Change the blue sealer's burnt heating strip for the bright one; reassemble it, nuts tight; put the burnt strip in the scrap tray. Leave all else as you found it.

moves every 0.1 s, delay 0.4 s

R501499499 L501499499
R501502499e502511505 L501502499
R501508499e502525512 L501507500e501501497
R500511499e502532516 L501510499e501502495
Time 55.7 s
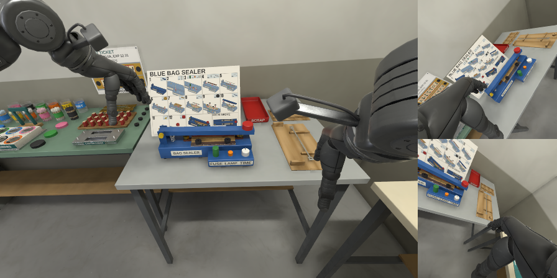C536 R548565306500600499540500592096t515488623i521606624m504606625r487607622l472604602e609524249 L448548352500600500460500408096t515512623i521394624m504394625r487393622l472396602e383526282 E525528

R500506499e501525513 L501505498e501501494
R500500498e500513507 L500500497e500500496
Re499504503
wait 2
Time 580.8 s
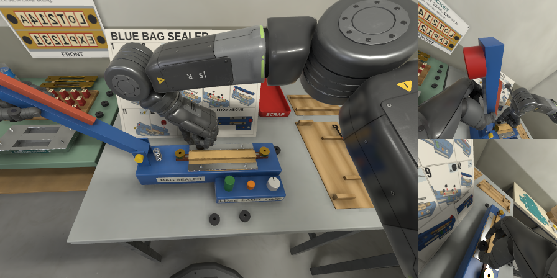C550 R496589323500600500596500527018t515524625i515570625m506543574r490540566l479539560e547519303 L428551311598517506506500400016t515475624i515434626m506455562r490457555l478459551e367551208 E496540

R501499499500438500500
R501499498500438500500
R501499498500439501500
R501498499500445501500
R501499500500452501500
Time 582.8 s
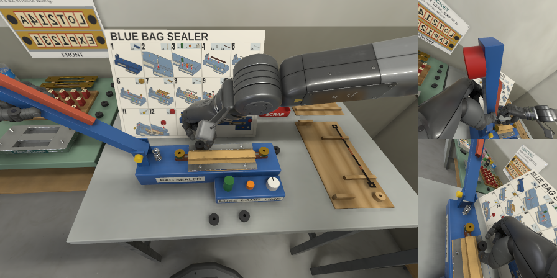C550 R496589323500600500420500560017t515524625i515570625m506543574r490540566l479539560e593524298 L428551311598517506506500400016t515475624i515434626m506455562r490457555l478459551e366551208 E496540

R501499499500535500500t501505499i501496499m500500499r500500499l500501499
R501500499500546500500t501508497i501491497m500500497r500500497l500500498
R500499500500552500500t502511497i502488497l501500497
R500499499500557500500i501489497m500500497r500500497l501500497e445485510
R501499499500559500500t502511497i501489497m500500497r500500497
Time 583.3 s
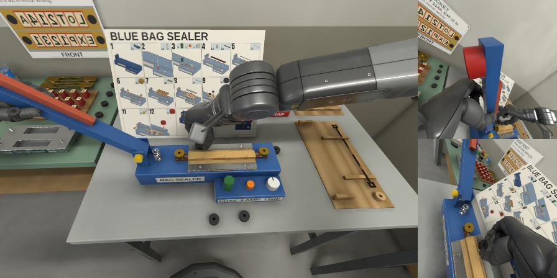C550 R496590323500600500431500572010t514529625i515565626m506544574r490540566l479539560e592524299 L428551311598517506506500400016t515475624i515434626m506455562r490457555l478459551e366550208 E496540

R501499500500560500500m500500497r500500497l500500497
R501500500500559500500m500500497r500500497e446500504
R501499499500560499500t503512497m500500497r500500497l500500498
R501500499499559499500t503509498i501494498m500500497r500501497l500501498e454501498
R500500500499560500500t503508498i501495499m500500497
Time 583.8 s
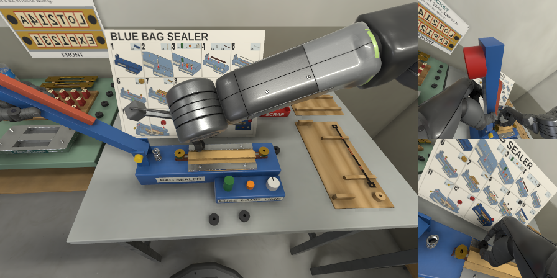C550 R497590323500600500520500598008t514530624i515563625m506544570r490540562l479539556e570518303 L428551311598517506506500400016t515475624i515434626m506455562r490457555l478459551e366551208 E496540

R500499500500560501500e475526507
R501500500500560501500t503507498m500500501r500501501l500501501
R502502499499560501500t502504499e489523506
R501502499499560500500t501504499i501494498
R501502499499559501500
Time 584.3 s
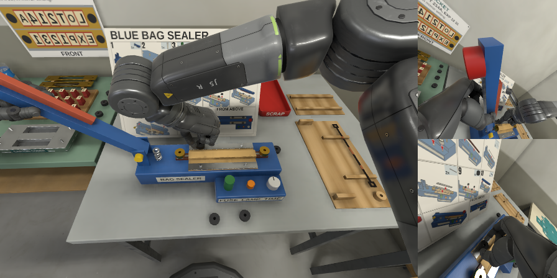C550 R497590323501600500595499530008t514530624i515563625m506544565r490541558l479540553e547519304 L428551311598517506506500400016t515475624i515434626m506455562r490457555l478459551e367550208 E496540

R501502499500560501500i500494498
R501502500500561501500t501505499
R500503500500560501500t501505499i500494499m500501499r500501499l500500499
R500503500500560502500
R500503500500560502500t501506499i501493498m500501498r499501498l500501498
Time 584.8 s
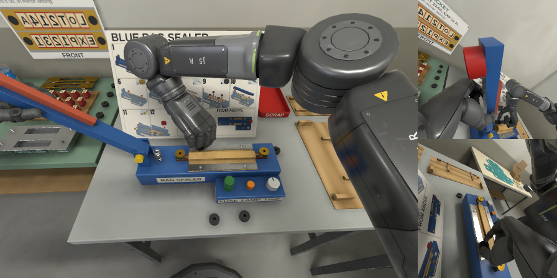C550 R497590323501600500573500432002t515535623i517559624m506544566r490542559l478541554e544531307 L428552312598517506506500400016t515475624i515434626m506455562r490457555l478459551e367551209 E496540

R500503501500560502500
R500503501501560502500
R500503501501560502500m500500498r500501499
R500503502500560502500
R501502502500560502500e536469477
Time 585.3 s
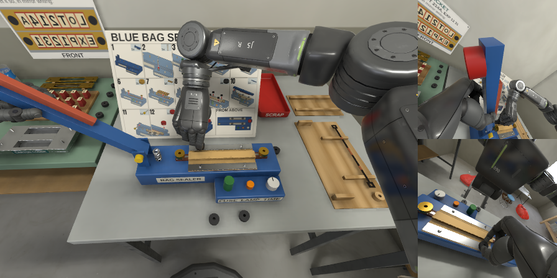C550 R497590323502600500467500406001t515536623i516559624m507545565r490543557l478542552e566532309 L428551312598517506506500400016t515475624i515434626m506455562r490457555l478459551e366551209 E496540

R501502502500550502500
R501502502501528502500
R501502502501509501500
R502502502
hold
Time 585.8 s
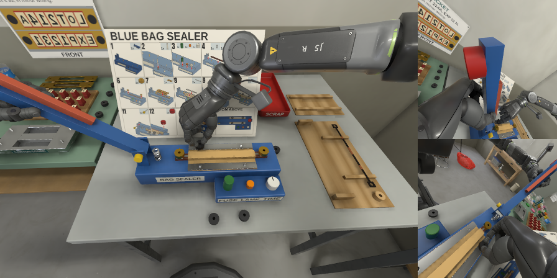C550 R496589322501600499404501471001t514536623i516558624m507545563r490543557l478542551e584523302 L428551311598517506506500400016t515475624i515434626m506455562r490457555l478459551e366550208 E496540

R502501502t502504498i500495498m500500501
R502498502t502498500i500501500m500499504r500498503l500500501
R502497502500490501500t502491501i499508501m500499509r500496505l501498505
R502497502501467500500t501488502i499511502m500499506r500498505l501497507
R501498501500459501500i499510501l500499504
R500498500500474501500m500500502r500500502l500500502
